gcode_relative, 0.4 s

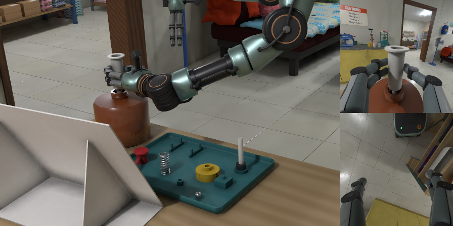R 487 -203 200, 0 0 -100, 0 100 0, 126, tips 0 -75 146, 12 74 147, -12 74 147. L 605 179 205, 66 -75 0, -75 -66 0, 27, tips 0 21 145, 12 -23 146, -12 -23 146. Base. Camera 238 1530 645, 16 -91 -38, -99 -14 -7

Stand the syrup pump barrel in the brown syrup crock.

T2 G91 G1 X0.3 Y-0.2 Z-9.8 A0.0 B0.0 C0.0 S12.3
